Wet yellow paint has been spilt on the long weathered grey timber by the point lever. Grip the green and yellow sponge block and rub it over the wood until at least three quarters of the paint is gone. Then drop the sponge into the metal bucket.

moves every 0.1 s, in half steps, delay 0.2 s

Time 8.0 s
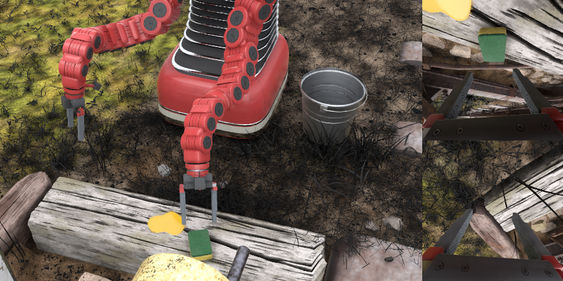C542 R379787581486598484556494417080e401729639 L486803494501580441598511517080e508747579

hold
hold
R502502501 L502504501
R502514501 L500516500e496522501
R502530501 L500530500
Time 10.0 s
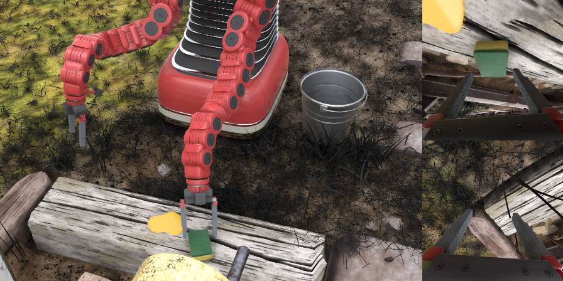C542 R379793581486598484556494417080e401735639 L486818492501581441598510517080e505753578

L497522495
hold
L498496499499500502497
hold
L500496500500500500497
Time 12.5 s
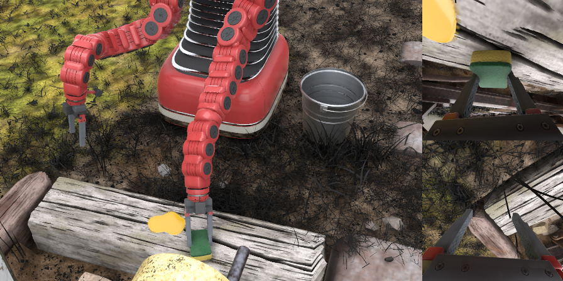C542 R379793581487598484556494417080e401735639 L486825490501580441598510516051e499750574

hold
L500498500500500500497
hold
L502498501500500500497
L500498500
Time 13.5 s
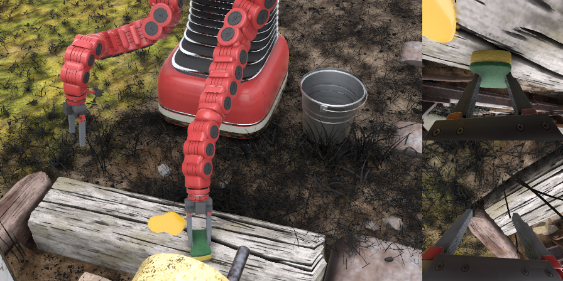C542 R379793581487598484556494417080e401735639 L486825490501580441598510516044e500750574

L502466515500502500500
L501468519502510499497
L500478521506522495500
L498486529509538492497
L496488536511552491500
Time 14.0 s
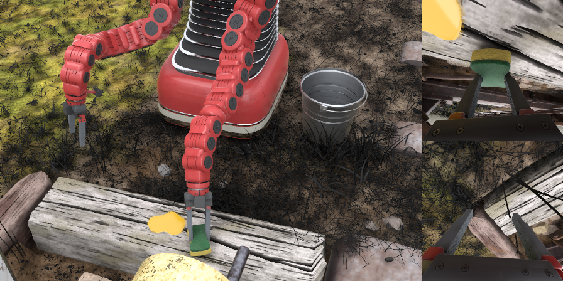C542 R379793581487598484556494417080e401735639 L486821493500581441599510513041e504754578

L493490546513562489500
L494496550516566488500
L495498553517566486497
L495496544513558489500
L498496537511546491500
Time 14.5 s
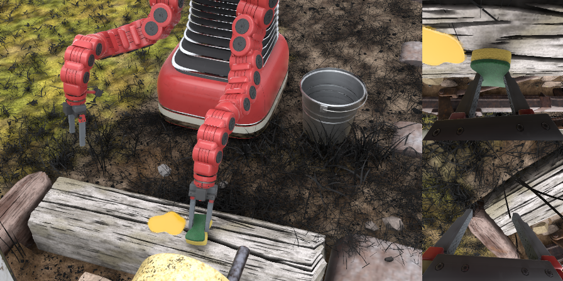C542 R379793581487598484556494417080e401735639 L484819502485587452596502473039e515757580

L499498525508532494500
L499496512505516497497
hold
hold
hold
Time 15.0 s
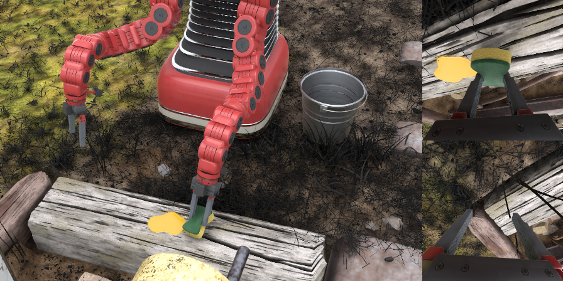C542 R379793581487598484556494417080e401735639 L484819508478591464585500448038e520756578

L500498500500500500497
L500500500
L498516501
L493536502
L484544506
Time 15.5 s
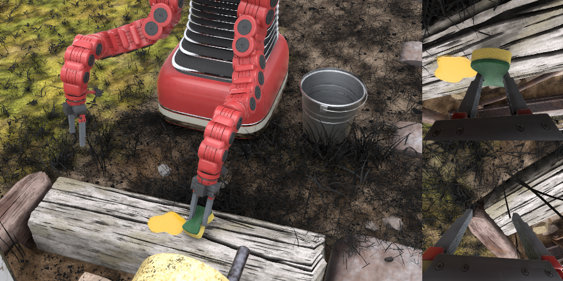C542 R379793581486598484556494417080e401735639 L484819508478591464585500448037e520756578

L476540510
L456522516
L436514521
L417508528
L410504532
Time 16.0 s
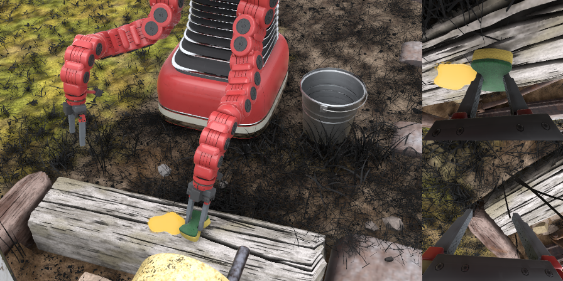C542 R379793581486598484556494417080e401735639 L479826510478590463585500448037e516758579

L409504534
L411502535
L413502533
L416500532
L433490524
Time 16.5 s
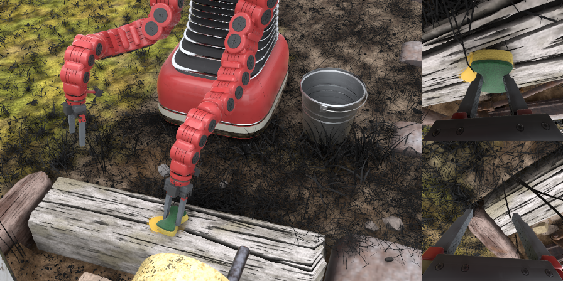C542 R379793581486598484556494417080e401735639 L460827515478590463585500448037e503757582

L451474517
L461462518
L460458524
L446470536
L432488547
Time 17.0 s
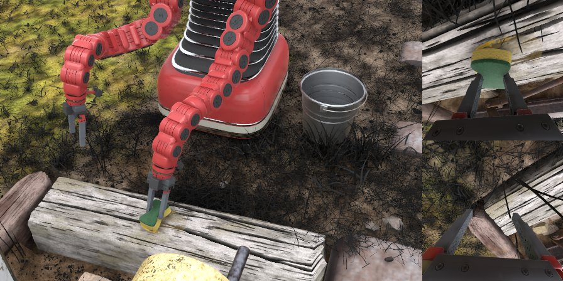C542 R379793581487598484556494417080e401735639 L447822520478590464585500448037e493754584

L433512543
L454534530
L486540513
L511530497
L548518487
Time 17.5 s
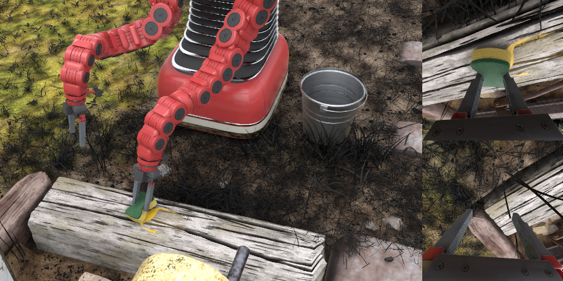C542 R379793581487598484556494417080e401735639 L435824528478591464585500448037e484752589

L580510475
L606506466
L612506464
L610504465
L603504467
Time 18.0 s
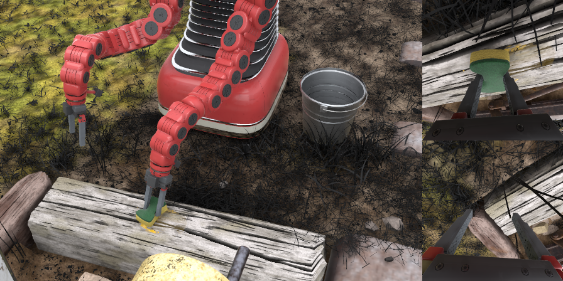C542 R379793581487598484556494417080e401735639 L447826524477590464585501447037e492757588

L579492477
L556476481
L543464481
L543460475
L561468455
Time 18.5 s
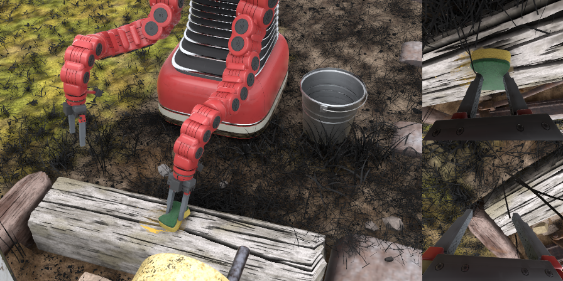C542 R379793581487598484556494417080e401735639 L465824518477590464585500448037e507760585

L579482435
L589496430
L579502435
L558522457
L534540476
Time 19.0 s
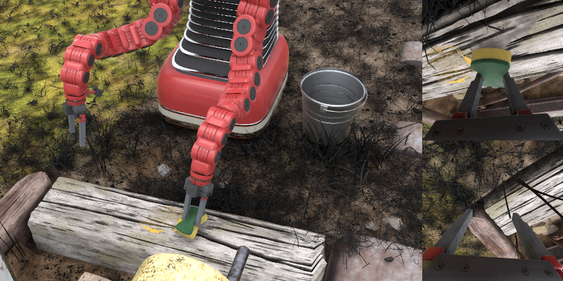C542 R379793581487598484556494417080e401735639 L480820507478591464585500448037e515756578

L501542498
L469524508
L435512523
L408508530
L389504537
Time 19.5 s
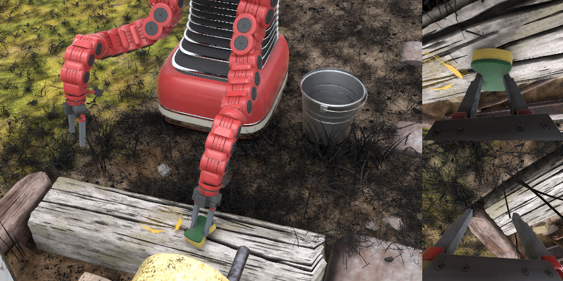C542 R379793581486598484556494417080e401735639 L484826504478591464585500448037e517755574

L387502538
L398502537
L416502532
L448502522
L471502513
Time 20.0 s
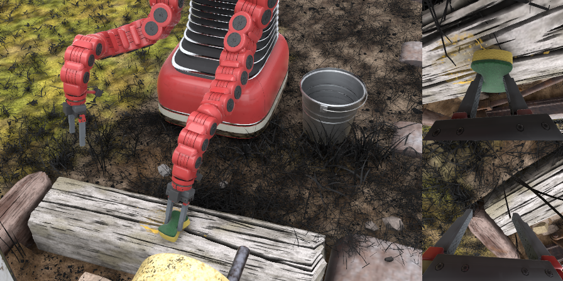C542 R379793581487598484556494417080e401735639 L462827510478590463585500448037e502754577

hold
hold
hold
hold
L495500503
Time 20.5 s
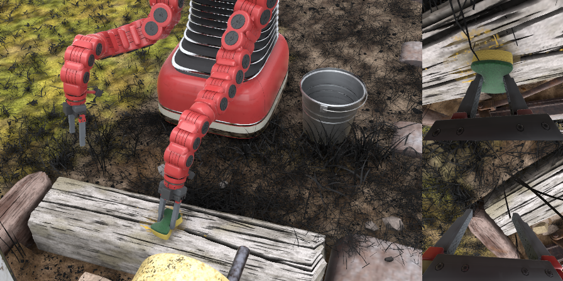C542 R379793581487598484556494417080e401735639 L458827512478591464585500448037e497753578

hold
hold
L488480507
L478460510502500501500
L461454520
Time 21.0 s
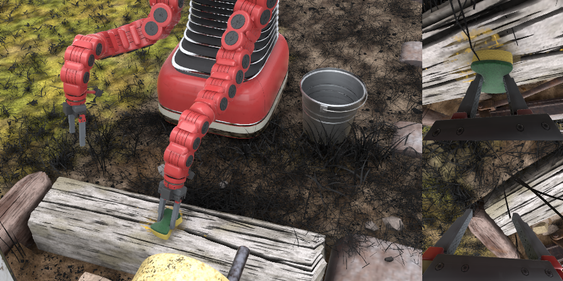C542 R379793581487598484556494417080e401735639 L457827512478591464585500448037e497753578

L450468527
L447502531
L460528524
L487538511
L513530499
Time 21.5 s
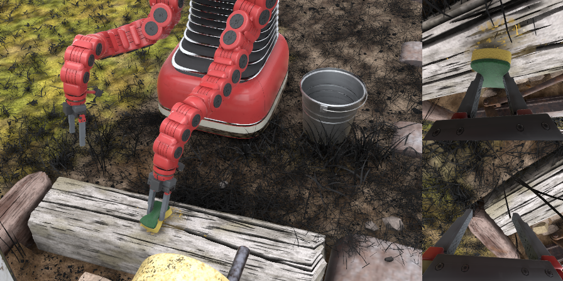C542 R379793581487598484556494417080e401735639 L449822516478591464585500448037e492751581

L550518485
L580512475
L599508468
L601504469
L581492478
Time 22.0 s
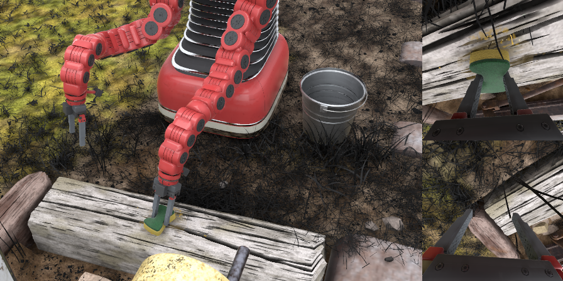C542 R379793581487598484556494417080e401735639 L455826515477590464585501448037e495753581

L564474481
L560444486
L568416488e565482490
L586398491
L591398495
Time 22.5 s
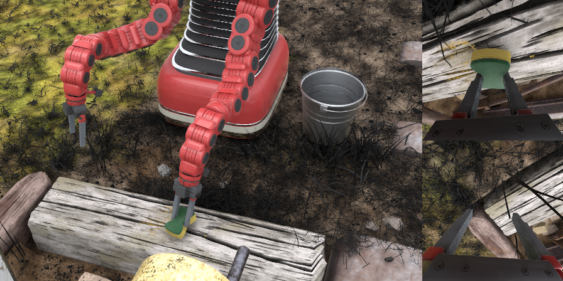C542 R379793581487598484556494417080e401735639 L471821510478591464585500448037e508756579

L585412495
L563434497
L539464501
hold
hold
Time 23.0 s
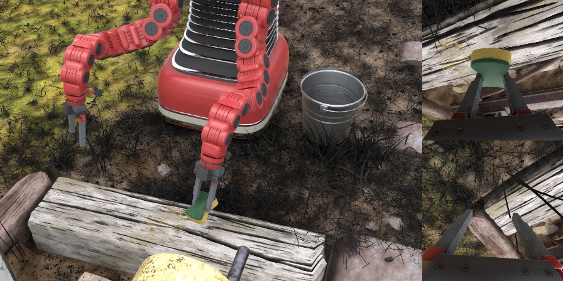C542 R379793581487598484556494417080e401735639 L488802510478591464585500448037e525751577

hold
hold
L490518499
L476542497
L458574494
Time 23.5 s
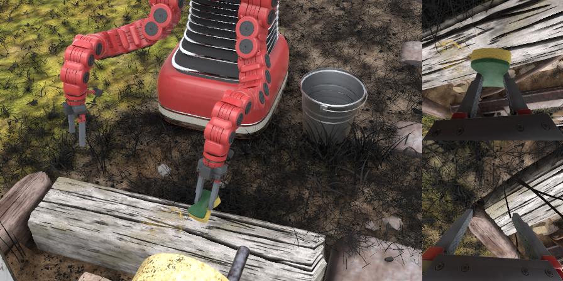C542 R379793581486598484556494417080e401735639 L489801510478591464585500448037e526750577

L448590493
L454592495
L465580498
L477562502
L478548504
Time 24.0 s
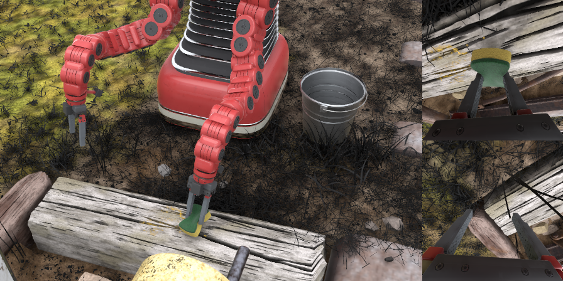C542 R379793581486598484556494417080e401735639 L480819508478591465585501448037e518755577

L465530513
L443514519
L422506525
L413504529
L410502532
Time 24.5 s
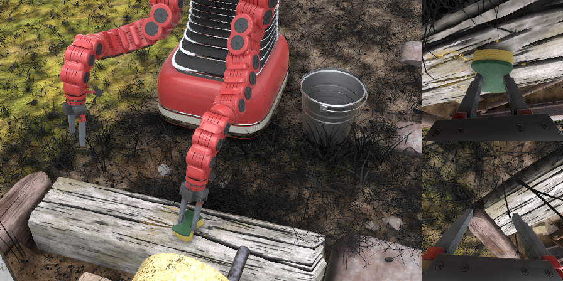C542 R379793581487598484556494417080e401735639 L473827510478591464585500448037e511757578

L410502532
L408500530
L411498528
L428494527
L446486522
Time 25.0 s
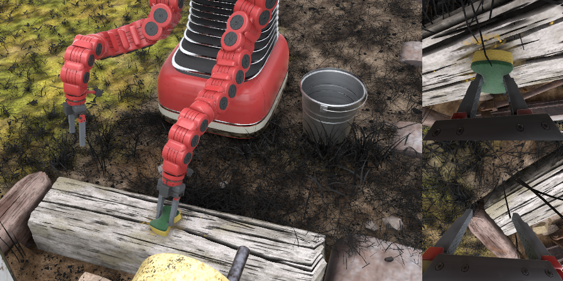C542 R379793581486598484556494417080e401735639 L454827516478591464585500448037e497755581

L465466515
L473452515
L466456530
L448474550
L434490564
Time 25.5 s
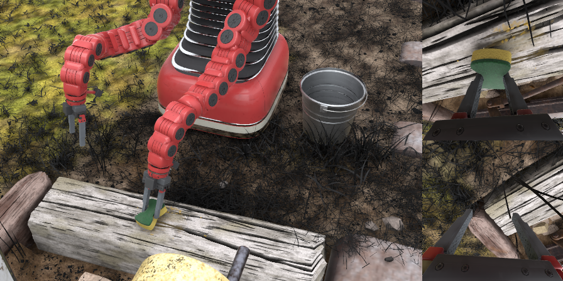C542 R379793581487598484556494417080e401735639 L444822520478591464585500448037e489752583

L436502563
L453524547
L471542527
L499542510
L524524495
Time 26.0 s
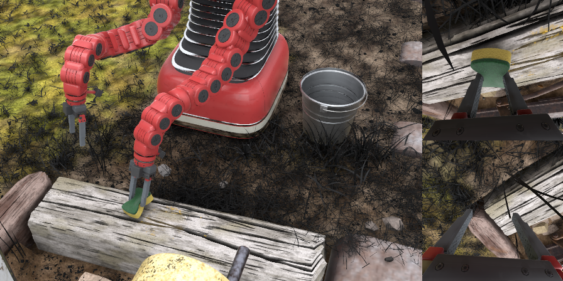C542 R379793581487598484556494417080e401735639 L432822532478591464585500448037e482752591

L559512482
L587508471
L608506465
L612506464
L614506464
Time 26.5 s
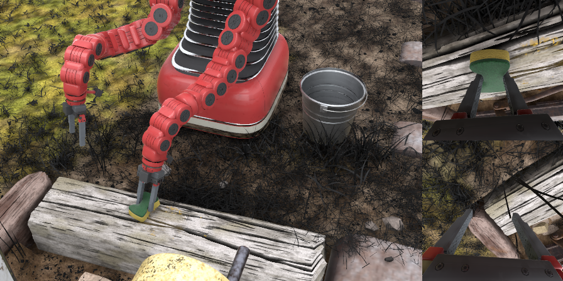C542 R379793581487598484556494417080e401735639 L441826529477591464585501448037e487756591

L612506464
L608504465
L598502470
L577488479
L557468481
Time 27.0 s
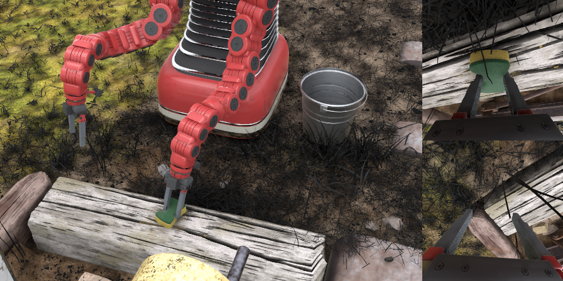C542 R379793581487598484556494417080e401736639 L463827522477590464585501448037e506761588

L552438478e544474477
L561412468
L572398458
L578398452
L571416456
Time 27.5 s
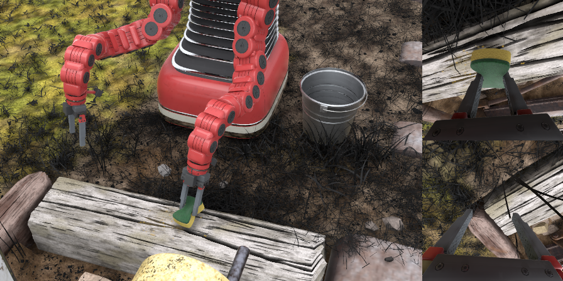C542 R379793581487598484556494417080e401735639 L477816517478591464585500448037e518759584

L554434466
L532464482
hold
L504496499
hold
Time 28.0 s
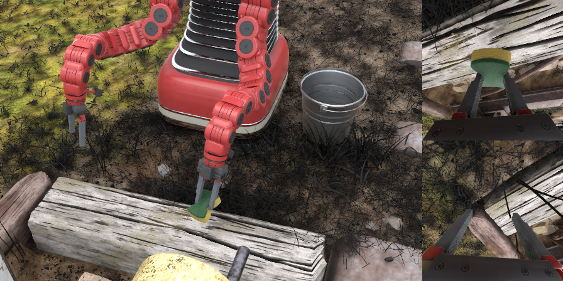C542 R379793581487598484556494417080e401735639 L490801510478591464585500448037e527750577

hold
hold
hold
L498498499
hold
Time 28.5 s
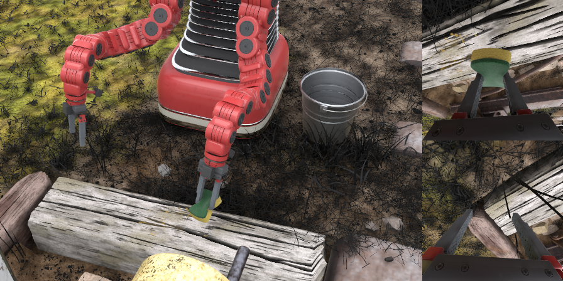C542 R379793581487598484556494417080e401735639 L490801510478591464585500448037e527750577

hold
hold
L499496502
R500492500 L499492502
R500482500e500486500 L499482502e500486500
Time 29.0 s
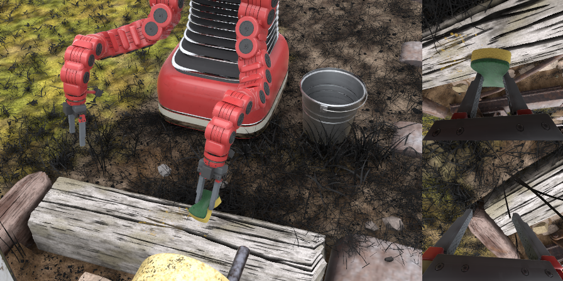C542 R379793581486598484556494417080e401735639 L490801509478591464585500448037e527750577

R500468500e500472500 L500470500e500472500
R502454501e500458500 L500456500e500456500
R502444501e501450498 L500446500e500448500
R500434500e499442498 L500434500e501442498
R499438502e499444498 L500436500e501446498
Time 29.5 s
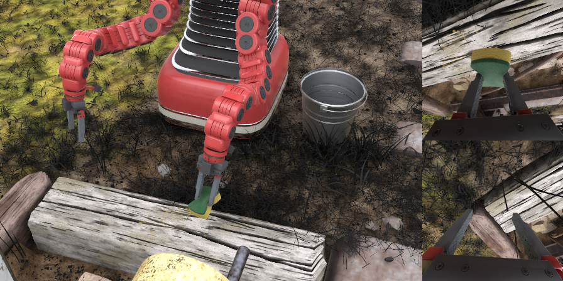C542 R379788581487598484556494417080e401731639 L489796510478591464585500448037e527746576

R499446502e498450499 L502446501e501452498
R502454501e501456498 L502454501e500456500
R500452500e501456498 L500452500e500454500
R500452500e501454498 L500450500e498454499
R500452500e501454498 L500452500e498454499
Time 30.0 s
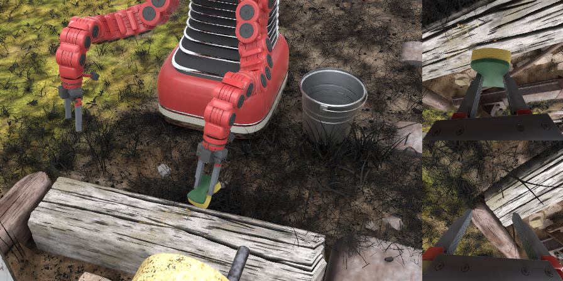C542 R379776581486598484556494417080e400720639 L490784510478591464585500448037e527734576

R500452500e501456498 L500454500e498454501
R500446500e501450498 L500448500e500450500
R500446500e501450498 L500446500e500450500
R499450502e501452498 L502448501e500452500
R502452501e501454498 L500450500e500452500
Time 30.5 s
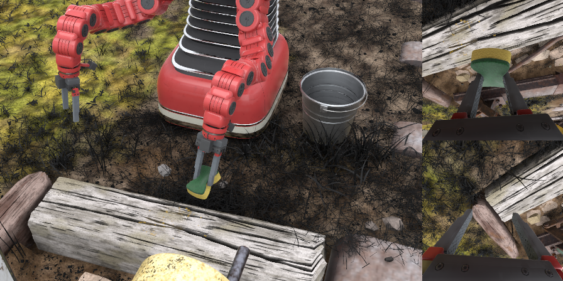C542 R379765581487598484556494417080e400709639 L489773510478591464585500448037e527724576

R502450501e501454498 L500452500e500454500
R502452501e501456498 L500454500e500456500
R500454500e501458498 L501456502e499458502
R499452502e501456498 L501452502e499454502
R500448500e501452498 L500448500e498450499
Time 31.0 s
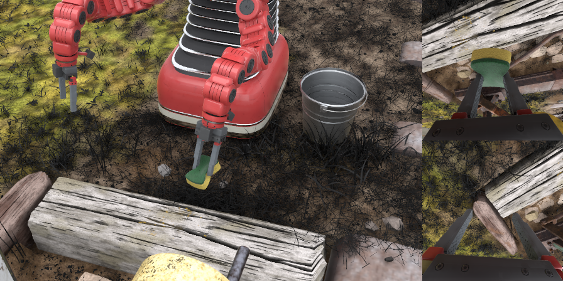C542 R379755581486598484556494417080e400699639 L489763509478591464585500448037e527713576

R499448502e501450498 L500448500e498450499
R500456500e502454499 L500456500e498454501
R502466501e504464499 L500466500e499462502
R502480501e502478499 L502480501e499476502
hold
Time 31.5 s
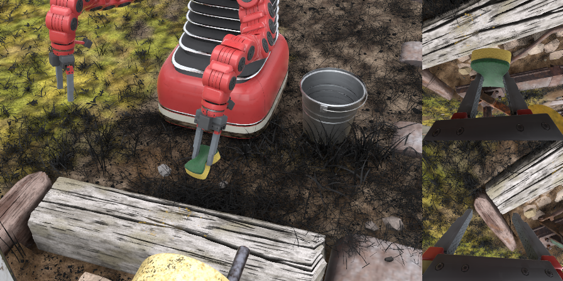C542 R379745581487598484556494417080e400688639 L489753509478591464585500448037e527703576

hold
hold
hold
L523498498501492502500
L551500498503482503500
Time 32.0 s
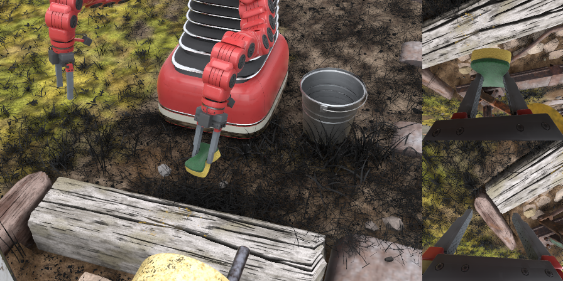C542 R379743581487598484556494417080e401686639 L490751510478591464585500448037e527700577

L590502497507468504500
L619504499509458505500
L641504501510450507500
L648504505510446507500
L652504515510444507500
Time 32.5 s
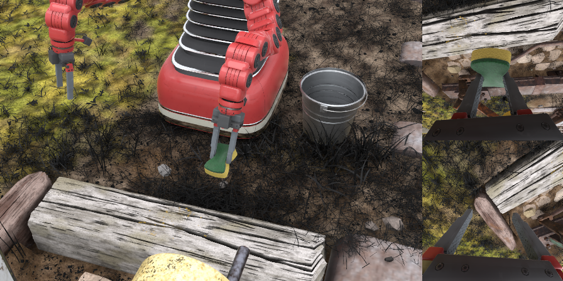C542 R379743581487598484556494417080e401686639 L506752510483592464594504466037e535701578

L652506523510444507500
L651508533512442508500
L647508540512442508500
L644508548512440508500
L643506554512440508500
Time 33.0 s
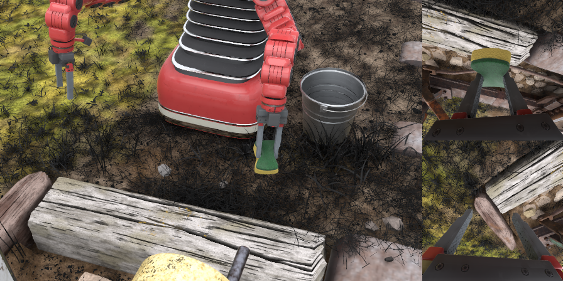C542 R379743581487598484556494417080e401686639 L539754514492594466599511509037e553702583

L640506561514440508500e584490541
L636506569514440508500e597474547
L632508578512438508500e600464556
L627508587512438508500e592462562
L620508595514436508500e577470564
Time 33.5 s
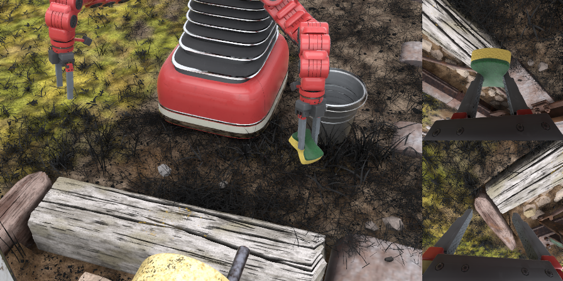C542 R379743581486598484556494417080e401686639 L569756528500596474584515553037e571702592

L617506600514436508500e567480565
L609506604514434508500
L605508612514432508500
L595508619514432508500
L587508625516432509500
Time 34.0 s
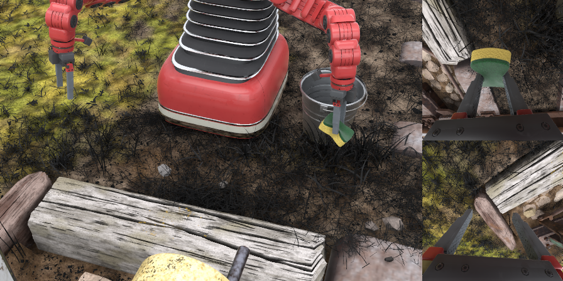C542 R379743581486598484556494417080e401686639 L595758549504599484547512587037e589696607

L576508626514432508500
L567508621514434508500
L549506604512446508500
L534504578510460507500e518492545
L516502544505478504500
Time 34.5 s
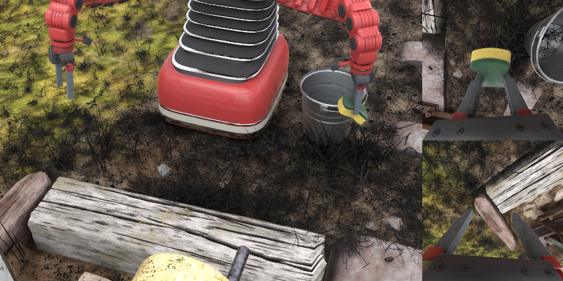C542 R379743581486598484556494417080e401686639 L612760576502600496497504600037e598696624

L507500521
hold
hold
hold
L505500520500504500500
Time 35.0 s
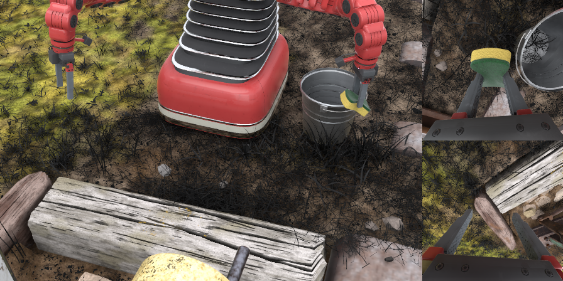C542 R379743581486598484556494417080e401686639 L615761584500600500483500599037e600695631

L508500546500512500500
L512502582500520500500e498506572
L513504608500528500500e493506598
L507506627500534500500e480512613
L500506637502538501500e469506620
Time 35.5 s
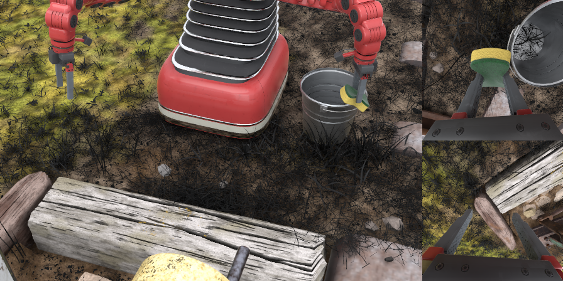C542 R379743581486598484556494417080e401686639 L617761593500600500491500600037e600695637

L488508636502538501500e456510616
L482508628502536501500e450506606
L479506602499530502500e455504585
L480504575501522502500e460504559
L486502540e475506530
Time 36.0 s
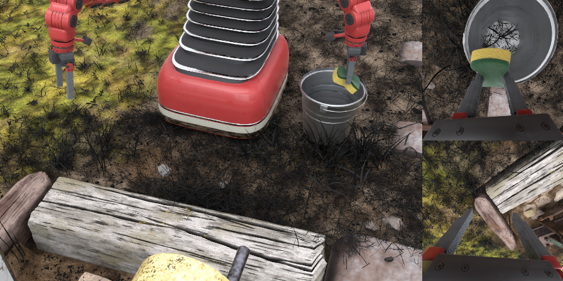C542 R379743581486598484556494417080e401686639 L615763622501600500519500598037e592696663

L493500517
hold
L501498502500500500500
hold
hold
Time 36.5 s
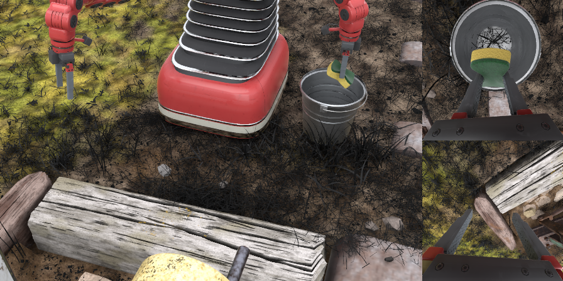C542 R379743581486598484556494417080e401686639 L612764629500600501526499597037e587697670

L501524502
L502552507e485530496
L501584511e473550494
L501596511
L498594514498500499500
